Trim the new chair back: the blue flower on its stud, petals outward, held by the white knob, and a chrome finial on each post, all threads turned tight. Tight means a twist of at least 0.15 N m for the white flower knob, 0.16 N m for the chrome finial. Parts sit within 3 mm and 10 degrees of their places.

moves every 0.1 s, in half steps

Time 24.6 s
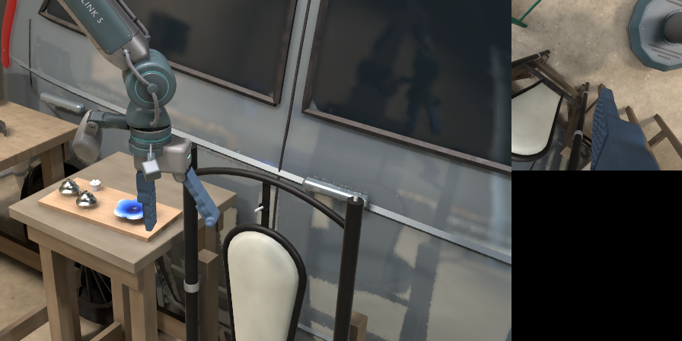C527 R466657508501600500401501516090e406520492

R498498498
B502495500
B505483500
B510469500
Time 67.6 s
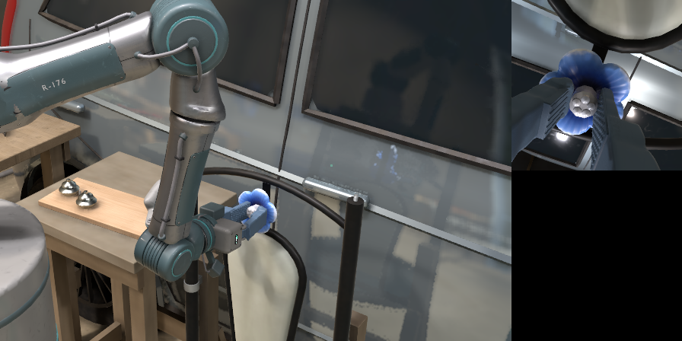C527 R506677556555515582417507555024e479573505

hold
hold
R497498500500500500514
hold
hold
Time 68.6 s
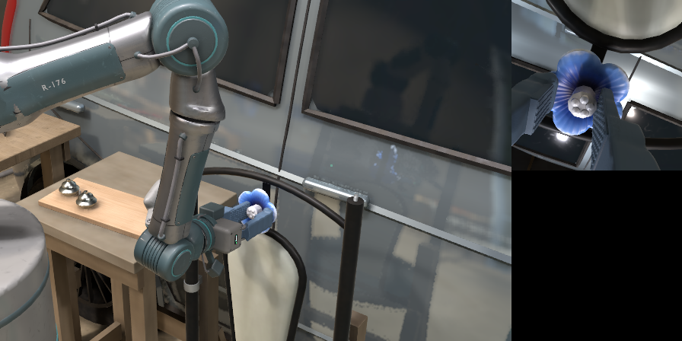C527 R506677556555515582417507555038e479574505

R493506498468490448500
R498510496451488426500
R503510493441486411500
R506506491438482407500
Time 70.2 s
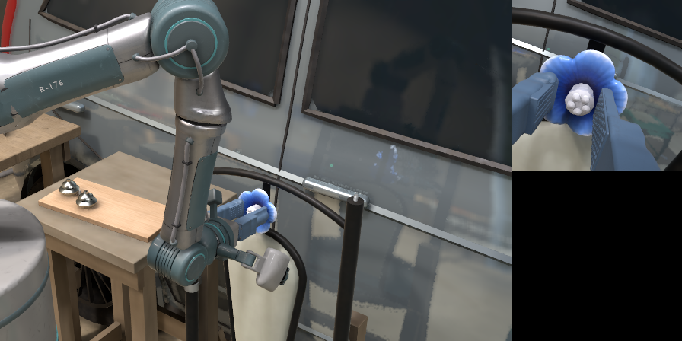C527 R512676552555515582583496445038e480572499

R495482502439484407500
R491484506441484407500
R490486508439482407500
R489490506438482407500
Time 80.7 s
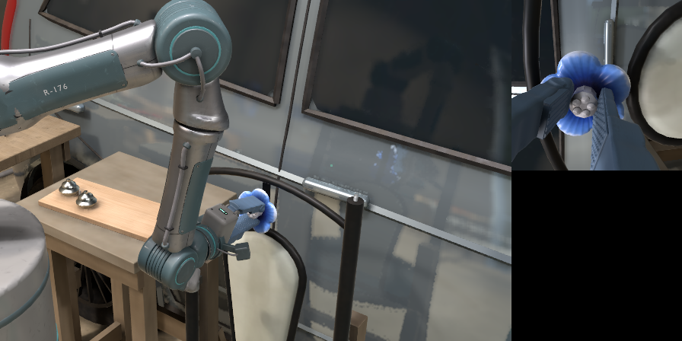C527 R508679554556514582462592510024e480576503

R488490506560516591500
R490488506561516591500
R492486503560516591500
R493486503557514583500
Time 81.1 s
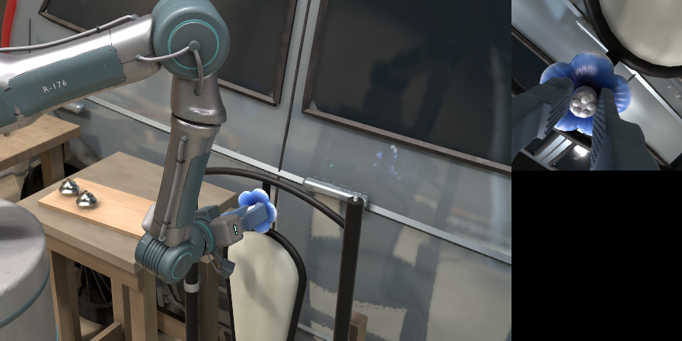C527 R506678556555515582419534548024e479574505

R496490500536510550500
R497494500513504516500
hold
R497496500502500499500
hold
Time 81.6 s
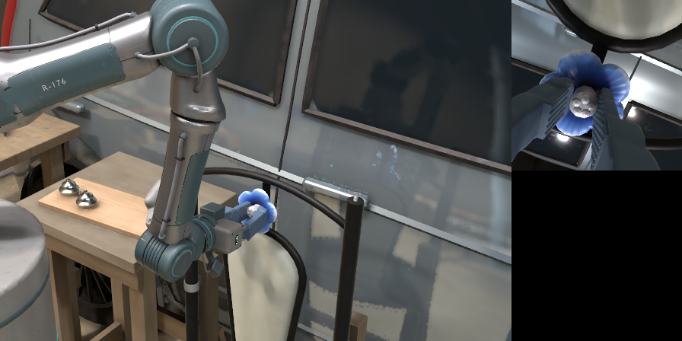C527 R506677556555515582417506555024e479573505

hold
R497496500499500498514
hold
hold
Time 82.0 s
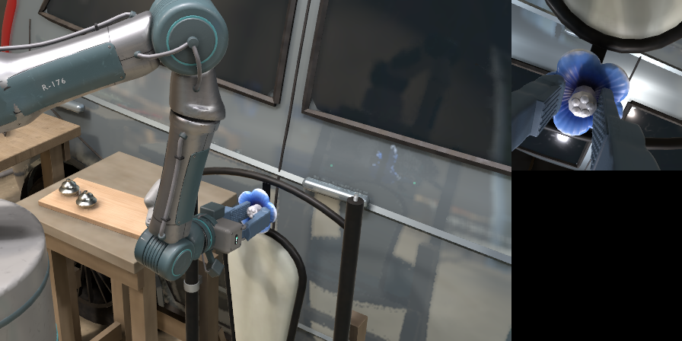C527 R506677556555515582417507555038e479573505

R499496498502500499500
R497498497499500496500
R494500499488496482500
R493504501475492461500
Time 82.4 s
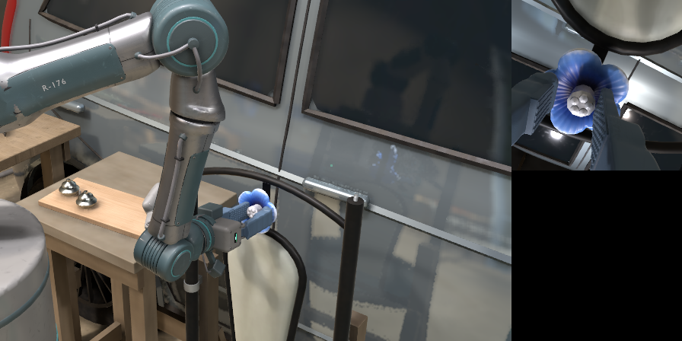C527 R505677556555515582417518552038e479574505

R496508499458488437500
R502510494446486416500
R505508491441484407500
R506506491438484407500
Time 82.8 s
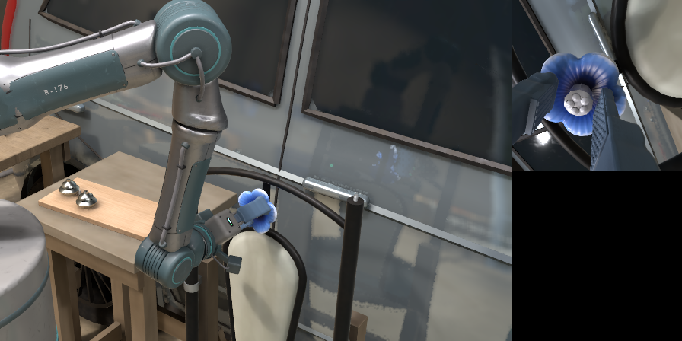C527 R506680555555514582445580524038e480577504

R509504489438484408500
R510502490438484408500
R510498490438484407500
R510496490438484407500
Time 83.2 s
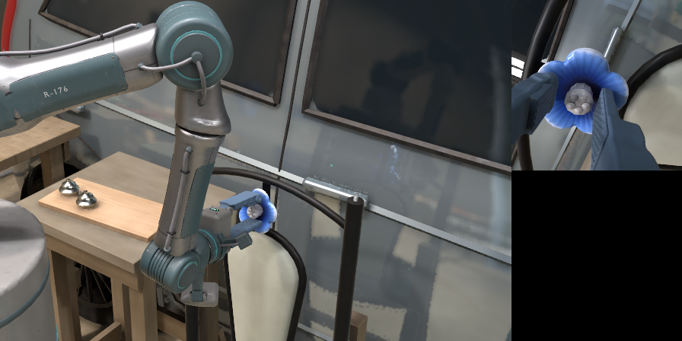C527 R509680553555514582511597476038e481577502

R510492490438484408500
R510488492438484407500
R509484495438484407500
R505484497438484407500
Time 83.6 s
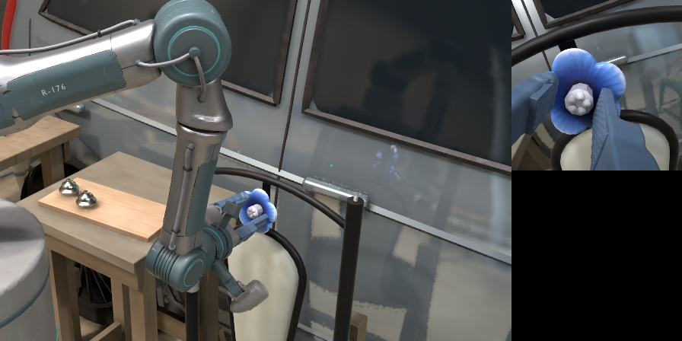C527 R511678552555515582569547445038e481575500

R503482499438484408500
R501482498439482407500
R499482501440482407500
R495482503440484408500
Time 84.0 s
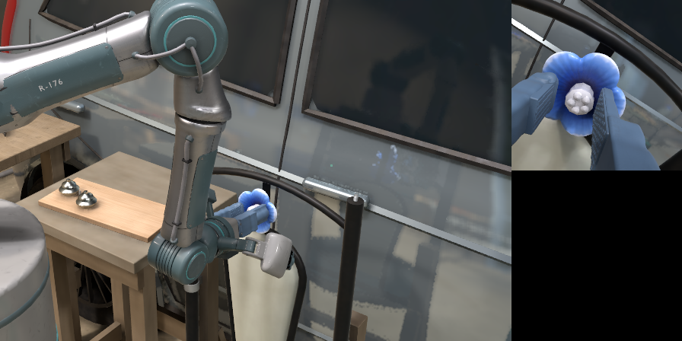C527 R512675552555515582581465453038e479572499

R491484505439484407500
R490486505439482406500
R489488507438482406500
R488490508439482406500
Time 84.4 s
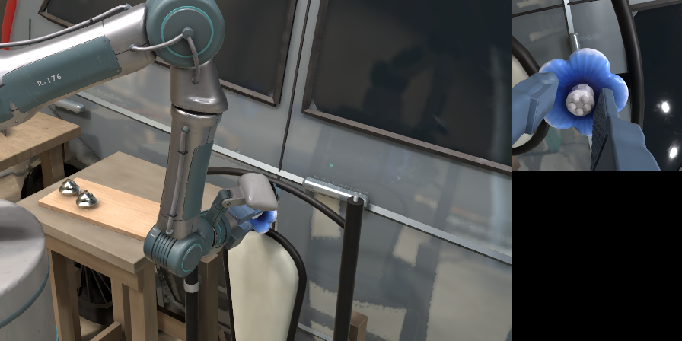C527 R510673554555515582536407493038e478569501

R485494508439484407500
R484496507444484412500
R490502504457488436500
R495506498475492463462
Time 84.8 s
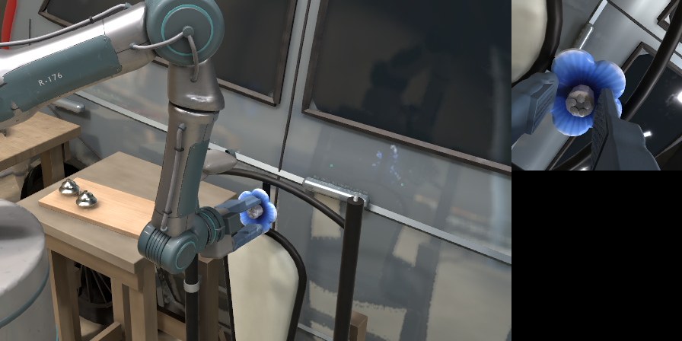C527 R508673555556515582484405528038e478569504

R497504497490496483500
hold
hold
hold
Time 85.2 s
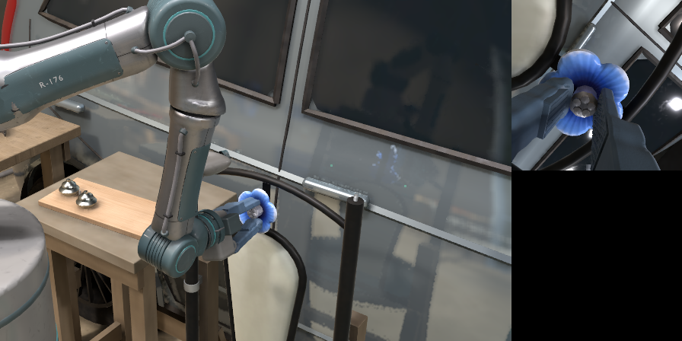C527 R508674555555514582476408531024e478571503

hold
hold
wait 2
R502496496524508539500
R507496494550514579500
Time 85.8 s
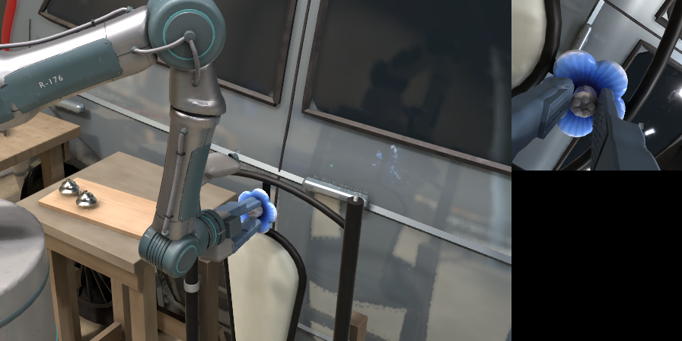C527 R508673555555514582496402519024e478571503

R508498493561516593500
R509500491561518595500
R507504492560518596500
R505506491560518595500
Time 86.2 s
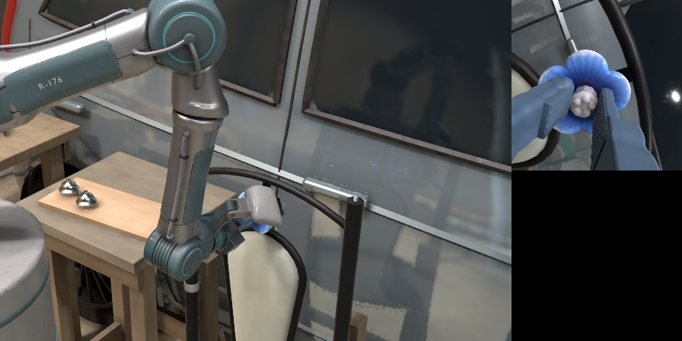C527 R510674553555513583561426471024e479571501

R504508493561518594500
R503510494560518595500
R500510496560516595500
R497512497560516595500
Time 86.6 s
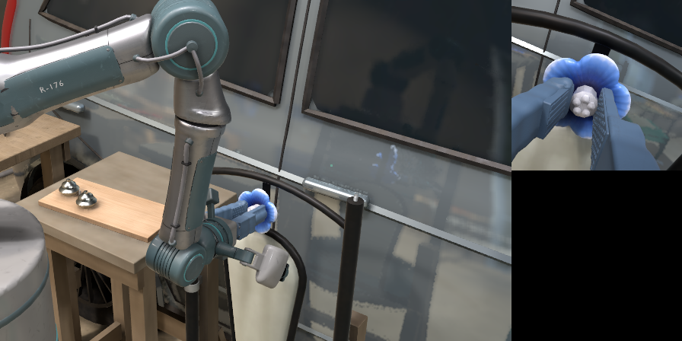C527 R511676553555513582583502444024e480573500

R495512498560516595500
R492510500561516594500
R490510501559516594500
R488508504560516596500
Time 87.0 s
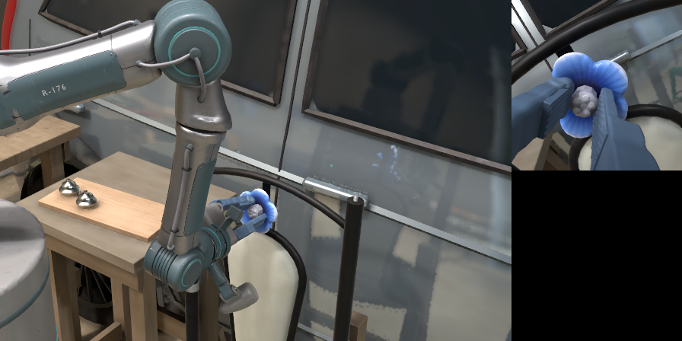C527 R510678553555513582547577456024e481576501

R487506505560516596500
R487504505559516596500
R486500505560516595500
R486498506562516594500
